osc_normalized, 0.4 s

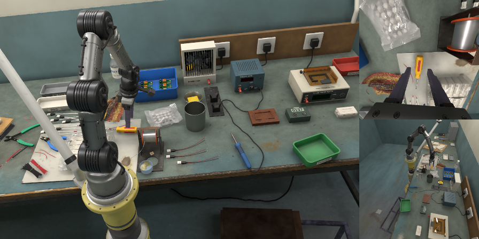R 270 215 74, -10 14 -98, -82 -57 0, 44. Camera -267 -601 942, 52 52 -68, 65 -75 -7

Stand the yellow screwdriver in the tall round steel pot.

[-0.002, 0.007, -0.043, 0.000, 0.000, 0.000, -0.10]
